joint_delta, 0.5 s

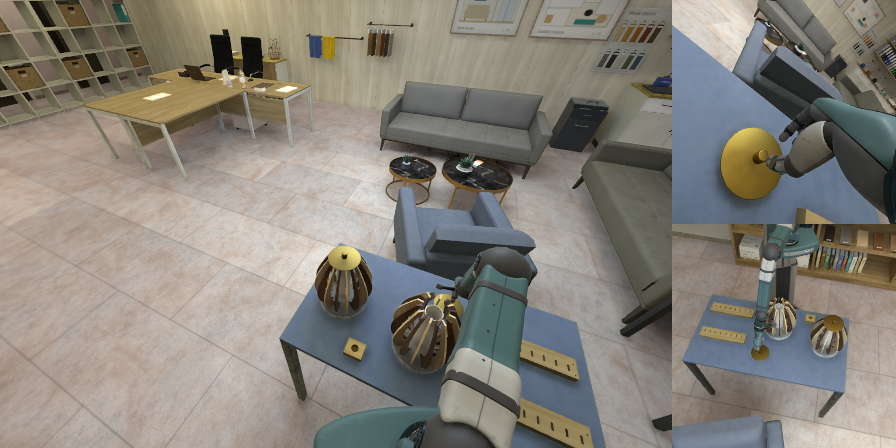R joints 35 75 78 -10 0, 596 -353 885, -1 0 -100, 82 -57 -1, 16, tips 15 25 124, 15 69 125, 6 43 74. Torso joints 861. Base. Camera 24 168 1820, 75 -4 -66, -6 -100 0

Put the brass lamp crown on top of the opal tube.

R500534473490499501t500500500i500500500m500500500
